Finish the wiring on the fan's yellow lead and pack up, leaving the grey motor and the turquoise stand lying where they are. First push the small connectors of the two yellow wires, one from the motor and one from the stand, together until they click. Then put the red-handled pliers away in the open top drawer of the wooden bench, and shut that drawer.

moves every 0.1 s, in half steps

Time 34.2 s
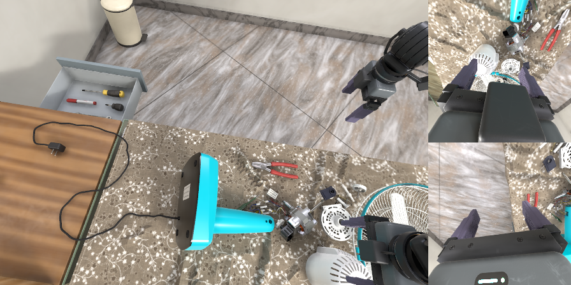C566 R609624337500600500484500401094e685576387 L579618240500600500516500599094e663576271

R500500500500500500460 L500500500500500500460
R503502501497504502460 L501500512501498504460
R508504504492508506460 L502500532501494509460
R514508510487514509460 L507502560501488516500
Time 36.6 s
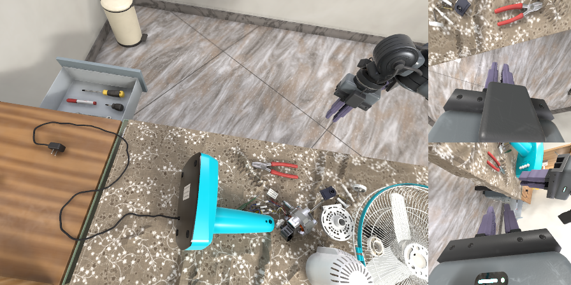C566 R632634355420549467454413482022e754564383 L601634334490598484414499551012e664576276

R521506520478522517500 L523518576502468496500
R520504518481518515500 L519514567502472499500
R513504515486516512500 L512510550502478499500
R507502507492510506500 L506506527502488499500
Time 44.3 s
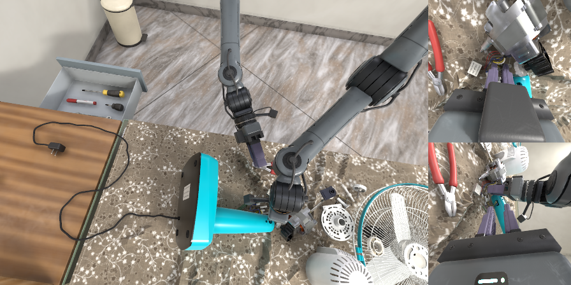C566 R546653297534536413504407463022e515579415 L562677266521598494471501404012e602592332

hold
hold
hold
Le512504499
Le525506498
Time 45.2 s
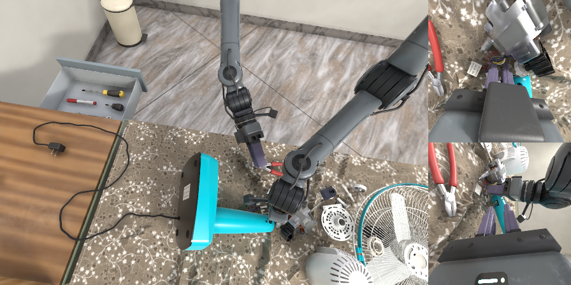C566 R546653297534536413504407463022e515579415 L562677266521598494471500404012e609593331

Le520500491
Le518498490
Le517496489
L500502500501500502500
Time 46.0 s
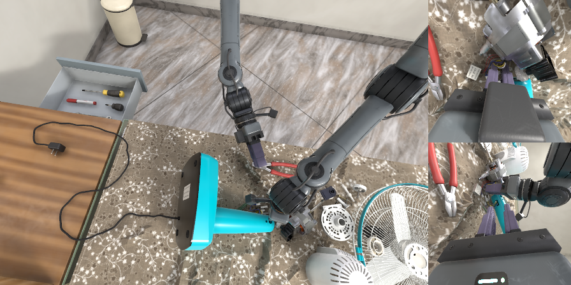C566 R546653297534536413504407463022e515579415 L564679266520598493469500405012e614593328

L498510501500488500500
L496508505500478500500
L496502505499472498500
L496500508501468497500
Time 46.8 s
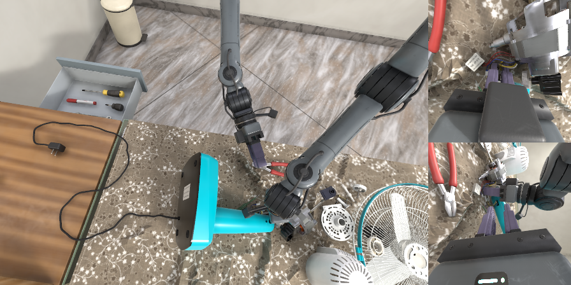C566 R546653297534536413504407463022e515579415 L562681268523597502510500400012e606592328

L488500503501484497500
L484502501502494499500
L481502501500498500500
L484502501
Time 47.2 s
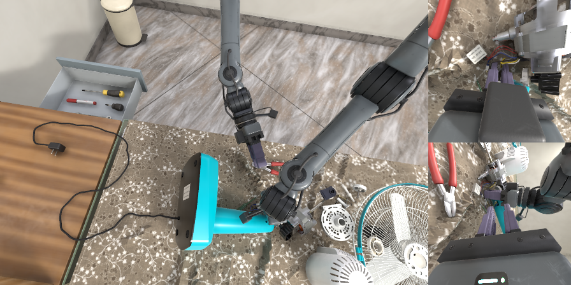C566 R546653297534536413504407463022e515579415 L559681268524597504518500402012e602590326

L487502502
L492500498
hold
hold
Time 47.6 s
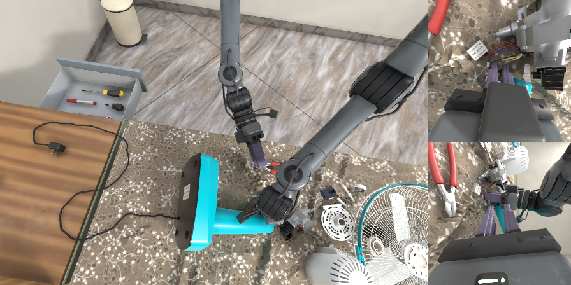C566 R546653297534536413504407463022e515579415 L558681268524597504518499402012e600590326

hold
L498502501500500500488
hold
L498500501
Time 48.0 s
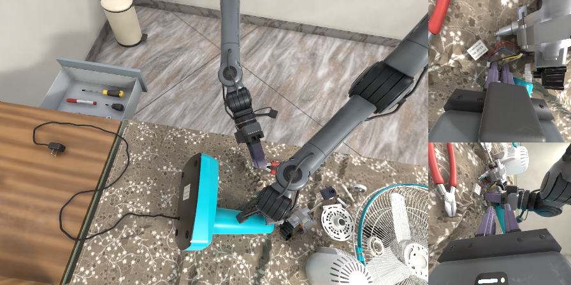C566 R546653297534536413504407463022e515579415 L557681268524597504517499402008e600590325

hold
hold
hold
hold
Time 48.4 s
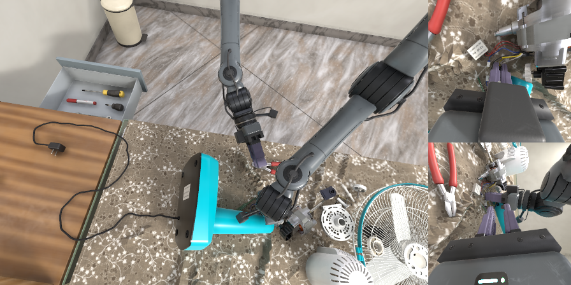C566 R546653297534536413504407463022e515579415 L557681268524597504517499402005e600590326

hold
Re486502500
Re461506500
Re443510498
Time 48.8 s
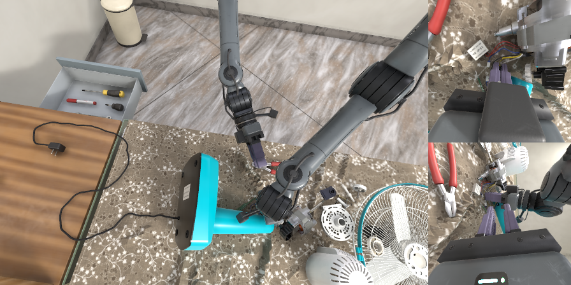C566 R546653297534536413504407463022e511580415 L557681268524597504517499402005e600589325

Re438512494
Re440512490
R500500500500500500494e445510486
R500508493498504501500e472512483 L501498502e510502500
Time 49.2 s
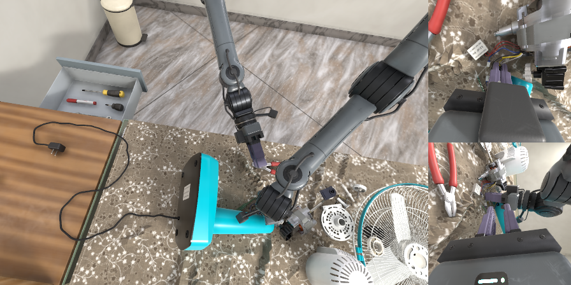C566 R546653297534536413504407463022e498582413 L557681268524597504517499402005e600589325

R502518482496508501500 L502494503501500502500
R505530465491514501500 L503486505502502503500
R506542452489520502500 L502480506505504504500
R506546445488522503500 L502474506512508507500
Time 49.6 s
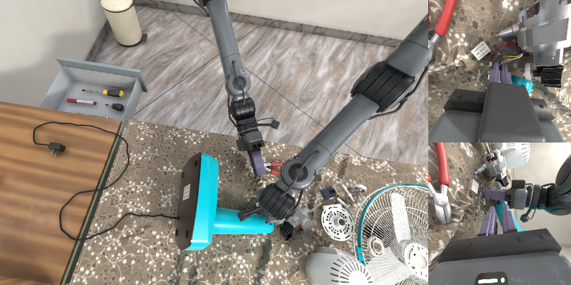C566 R547659290525531408501405468016e504587406 L557678269522597505516501401005e603591327

R506542445489520502500 L500470510519514511500
R507532449494514502500 L498466511523516513500
R507520457496508501500 L497470509521514513500
R503510472 L497484507513510508500
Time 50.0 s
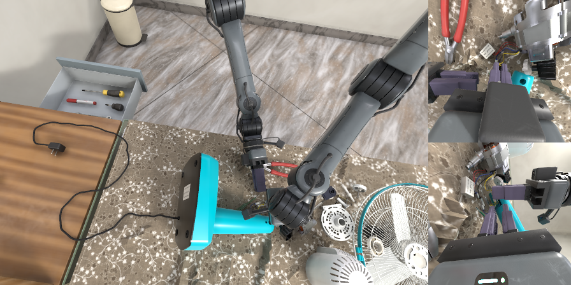C566 R548666278514525404499403475016e514592393 L557671271514597518504517402005e603592330

hold
Le505498489
hold
R502500499 Le504494485
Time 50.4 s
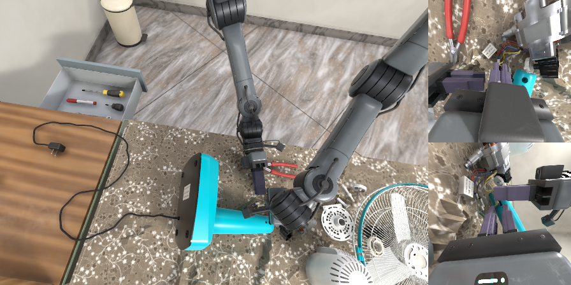C566 R548667277514525404499403475016e514592391 L557670271514597519502519402005e603591329

Le502492482
L500500500e501492480
Le500492478
R501502494 L501496502504502502500
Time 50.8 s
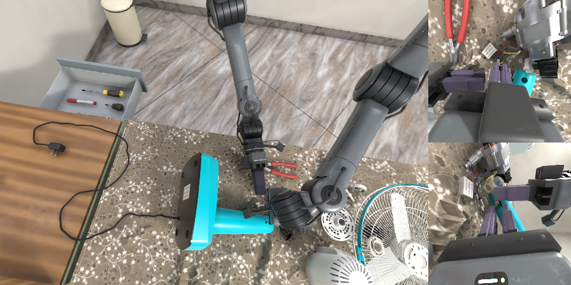C566 R548667277514525404499403475016e514592391 L557670271514597519502519402005e603590324

R501504487 L499488503509506506500e489494491
R501502487 L499488506508506504500e488494493
L500494500504502502500
hold
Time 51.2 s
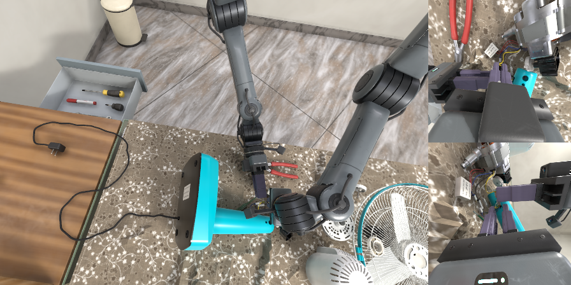C566 R549667275514525404499403475016e515592389 L557668272511597523499524403005e602589323

R501502502
hold
hold
R501500497501500502500
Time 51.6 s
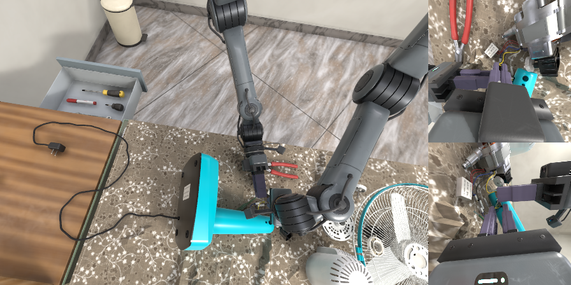C566 R549668275514525404499403475016e515592389 L557668272511597524499524403005e601589323

R502502492
R502502484501498504500
R502504477500498507500 L500500500
R503506479501498504500
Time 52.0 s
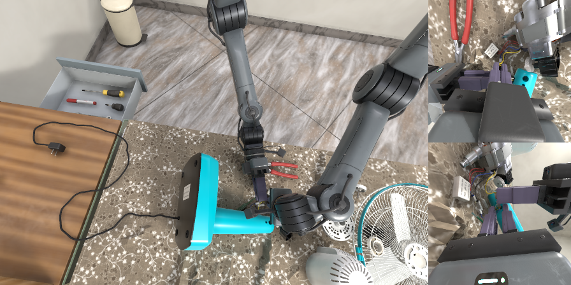C566 R549668272514526404503403474016e515593386 L557668272511597524499524403005e601589323

R502506484501498504500
R500502490
hold
hold
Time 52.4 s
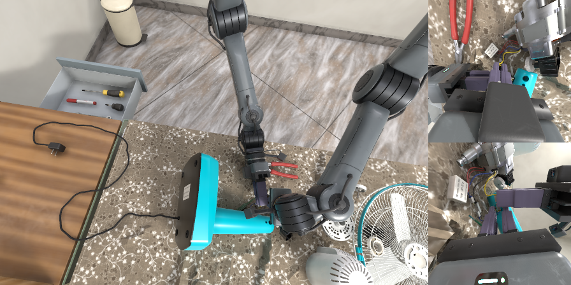C566 R549669270514526405505404474016e515594384 L557668272511597523499524403005e602589323

R499502503500500500484
hold
R500500500
hold
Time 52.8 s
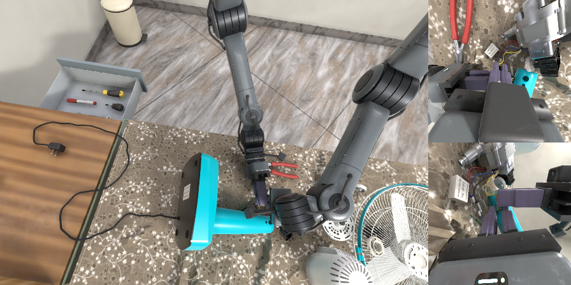C566 R549669270514526405505404474016e515594384 L557668272511597524499524403005e601589323

hold
hold
hold
hold
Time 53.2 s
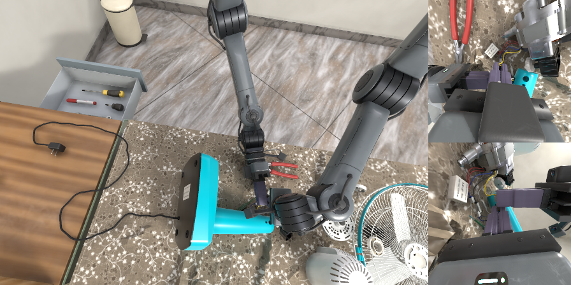C566 R549669270514526405505403474006e515594384 L557669272511596524499524403005e601589323

hold
hold
L500498500500500500514
L500498500500500500507
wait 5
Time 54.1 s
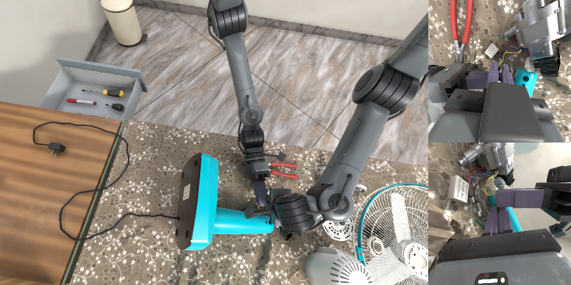C566 R549669270514526405505404474006e515594384 L557668272512596524499524403012e601589323

hold
L500502500
L506504501
L513506501
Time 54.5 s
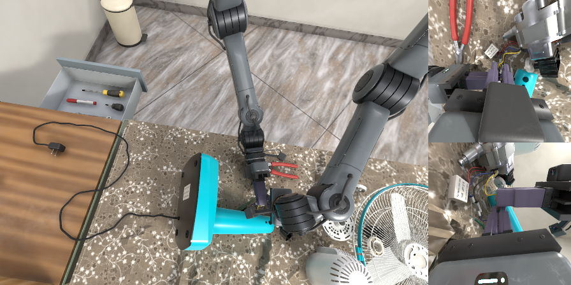C566 R549669270514526405505404474006e515594384 L558669272511597524498524403012e602589323

R500500500 L516506502e508508512
L513504501e507508514
hold
L502502499
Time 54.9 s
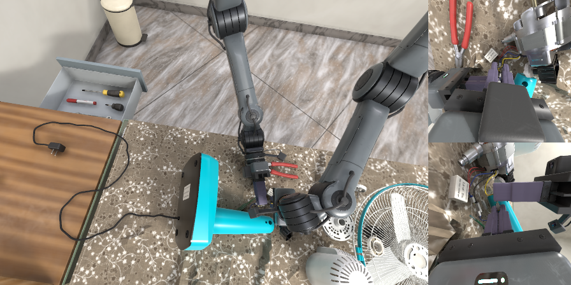C566 R549669270514526405505404474006e515594384 L560670272511596524499524403012e603590325

L502502499500500500488
L500500500
hold
hold
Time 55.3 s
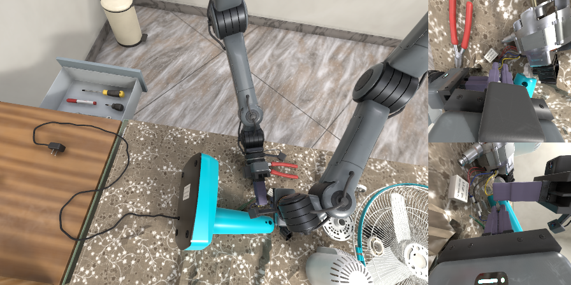C566 R549669270514526405505404474006e515594384 L560670272511596524499524403006e603590325

hold
hold
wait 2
R504500499 L497500499
R507500500 L496500501
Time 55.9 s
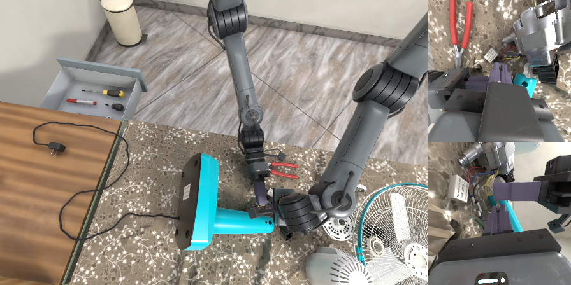C566 R549669270514526405505404474006e515594384 L560670272512596524499524403005e603590325

R512500499 L493498500
R514500500 L490498500e497502507
R517500500 L487498499e496502508
R520500501 L484498501e494502506
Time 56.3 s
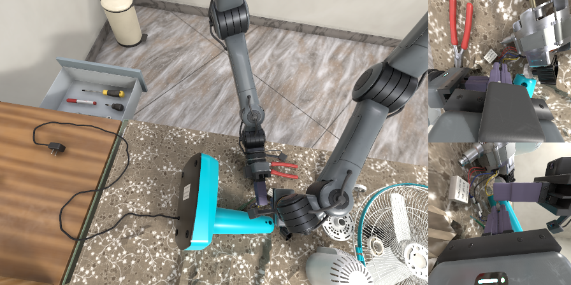C566 R550669270513526404505404474006e516594384 L560670272513596524499524403005e603590326

hold
hold
hold
R523496499 L481496501
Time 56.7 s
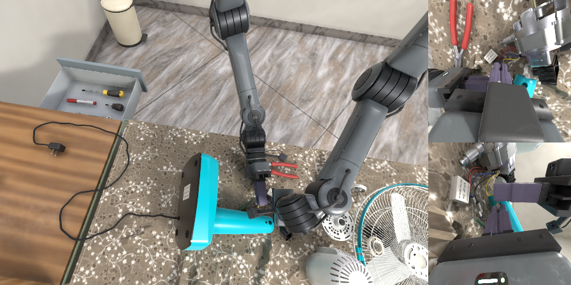C566 R550669270512527404505404474006e516594384 L560670272514596524499524403005e603590326

R526498499 L478496500498502508500
R529498500 L478496500500502510500
R531496499 L477496501500502510500e493496497
L476496500
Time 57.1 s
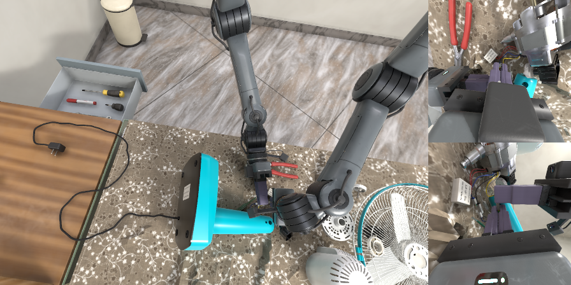C566 R550670270511527404506404474006e517594383 L560670272512596524498524403005e603590326

R528496498
hold
hold
R516494499 L488496501
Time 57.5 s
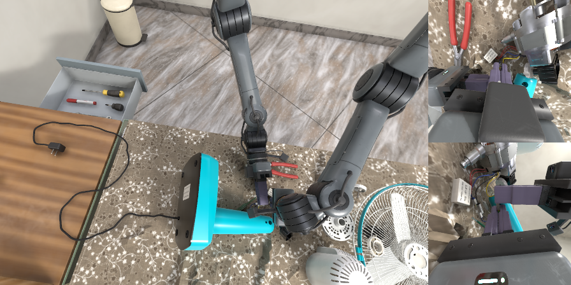C566 R550670270511527404506404474006e517593383 L560670272512596524497524403005e603590325

R506494498 L500496500498500508514
R503496501 L500498500500500507507
hold
L499500498
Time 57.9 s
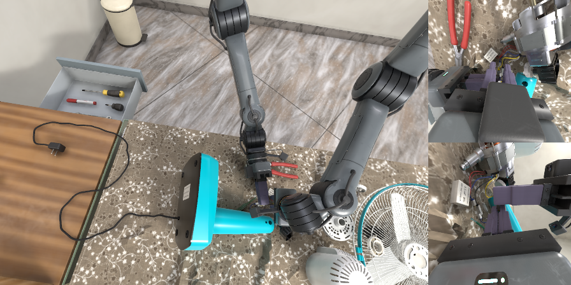C566 R551669270514526405505404474006e516594384 L560670272509597524496524403014e603591327

hold
L504502502500498510500
L508504502501496519500e506514534
L513504501500496522500
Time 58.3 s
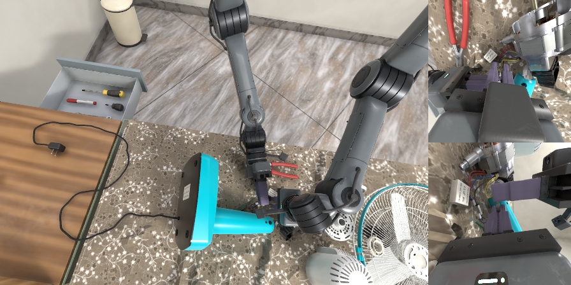C566 R551669270514526405505404474006e516594384 L561670272501597524496524403012e604592330

L510504500500496522500
hold
hold
hold
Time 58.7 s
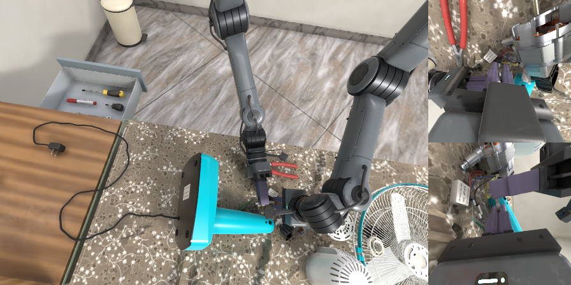C566 R551669270514526405505404474006e516594384 L562671272492597524496524403012e604593334

L500500500500500500488
hold
hold
hold
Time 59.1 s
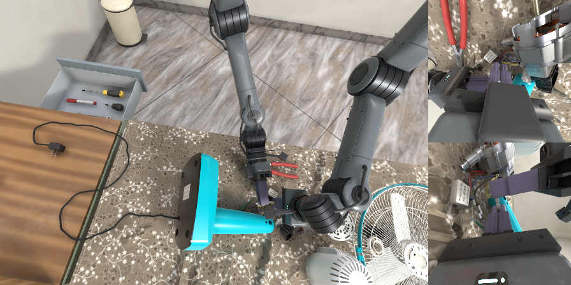C566 R551669270514526405505404474006e516594384 L562671272492597524496524403005e604593334

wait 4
L500500500500500500514
L500500500500500500507
hold
hold
hold
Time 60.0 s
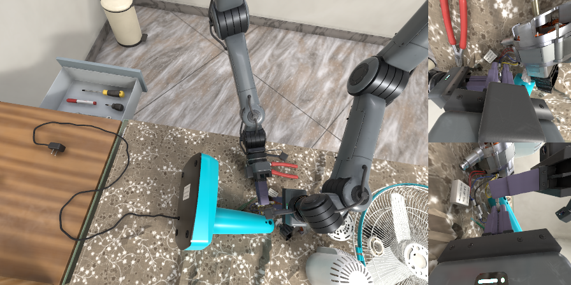C566 R551669270514526405505404474006e516594384 L562671272492597524496524403012e604593334

hold
L503500501
L504500499
L504500499500500500488
hold
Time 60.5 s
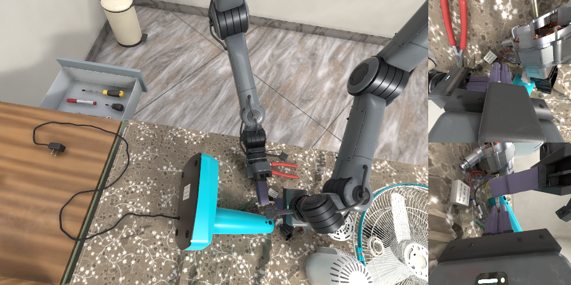C566 R551669270514526405505404474006e516594384 L563671272492597524496524403000e604593334

hold
hold
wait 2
R503500501 L496500501
R507500500 L493500500
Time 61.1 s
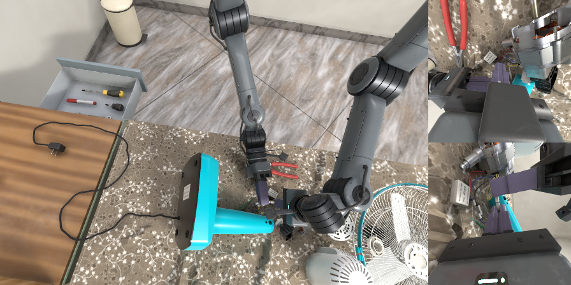C566 R551669270514526405505404474006e516594384 L563671272492597524496524403000e604593334

R512500499 L490498500
R516500499 L487498499
R520500501 L483498500
R524500500 L478496500
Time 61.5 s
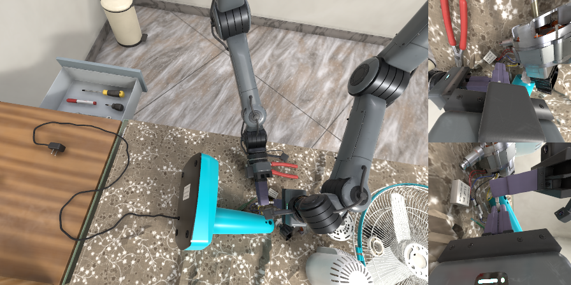C566 R551669270512526404505404474006e517594383 L563671272493597524496524403000e604593333

R529500500 L477496501
R533498499e497502492 L474494501
Re494502492
hold
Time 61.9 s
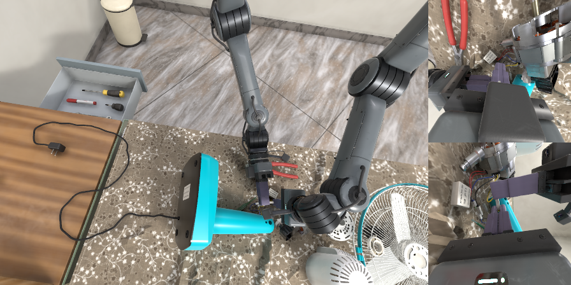C566 R551669270511526404505404474006e517594383 L562671272495597524497524403000e604593333

R530498501 L474496501
hold
R529498500
R522498500 L483496500
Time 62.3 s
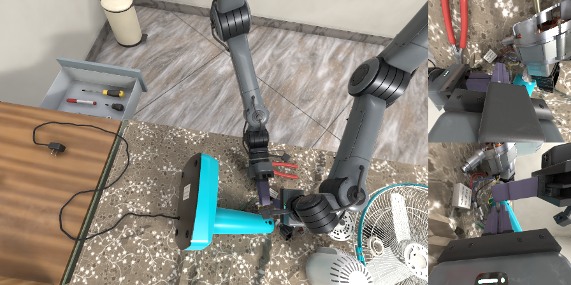C566 R552669270512527404505404474006e517594383 L562671272494597524496524403000e604593333

R514498500 L490496500
R508498502 L494496502
R501498502 L498498501
R496498501 L503498501
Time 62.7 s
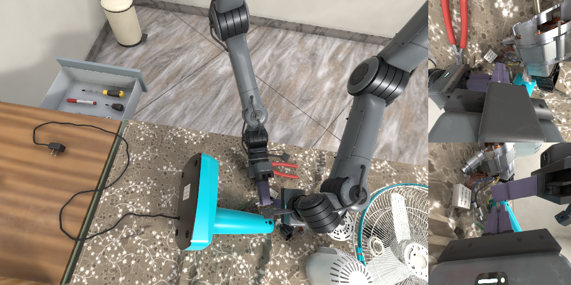C566 R552669270514526405505404474006e516594383 L562671272493597524496524403000e604593334

R493498500 L506498498499500503500
R493500500 L506500498
hold
hold
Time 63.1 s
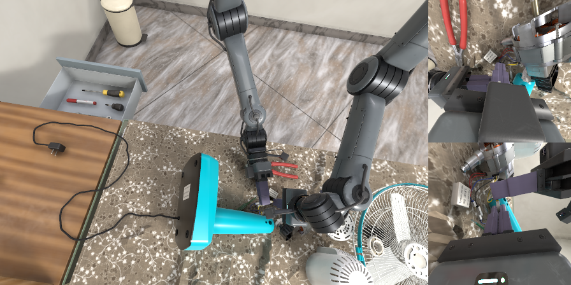C566 R552669270515526405504404474006e515594383 L562671272491597524495523403000e604593334

L503500501500500500514
hold
hold
hold
hold
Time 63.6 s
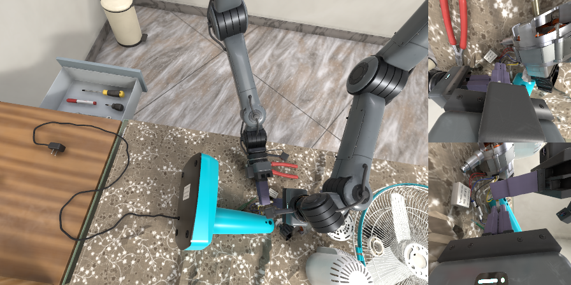C566 R551669270515526405505404474006e515594383 L562671272491597524495523403007e604593334

hold
L502500499499500498500
L504490495496500493500
L507476493491502490500
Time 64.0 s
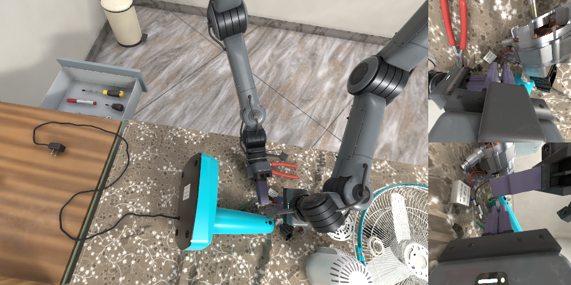C566 R551669270514526405505404474006e515594383 L563670272492597523495523403014e605593335

L515456490485504486500
L524440489482506483500
L540424488482506483500
R500500500502500499500 L554418487483508485500
